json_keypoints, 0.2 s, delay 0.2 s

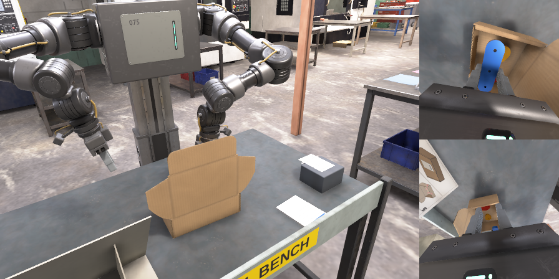R 407 -252 251, -1 26 -97, -100 -4 0, 30. L 411 53 133, 1 -15 -99, 100 5 0, 33. Base. Camera 1191 -257 680, -82 35 -45, 41 91 -5
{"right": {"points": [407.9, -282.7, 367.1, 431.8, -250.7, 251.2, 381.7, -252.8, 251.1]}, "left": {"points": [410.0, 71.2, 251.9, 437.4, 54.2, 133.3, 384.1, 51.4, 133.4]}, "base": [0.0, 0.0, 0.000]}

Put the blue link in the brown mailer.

{"right": {"points": [407.8, -282.0, 367.7, 431.8, -250.0, 251.9, 381.7, -252.1, 251.7]}, "left": {"points": [405.7, 31.8, 191.0, 417.0, 15.7, 72.2, 397.0, 14.8, 72.1]}, "base": [0.1, 0.0, 0.000]}
